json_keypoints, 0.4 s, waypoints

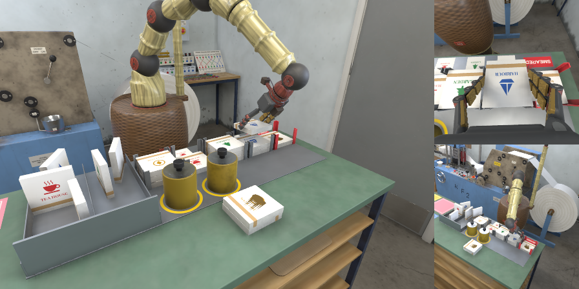R 487 277 115, -65 0 -76, 0 100 0, 103. Base. Camera 1180 -327 456, -76 48 -43, 53 85 1
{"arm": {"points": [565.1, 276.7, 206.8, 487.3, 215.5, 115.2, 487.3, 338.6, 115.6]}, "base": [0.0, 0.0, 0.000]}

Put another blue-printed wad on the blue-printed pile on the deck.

{"arm": {"points": [565.6, 277.6, 201.7, 487.8, 220.5, 110.1, 487.8, 335.3, 110.5]}}
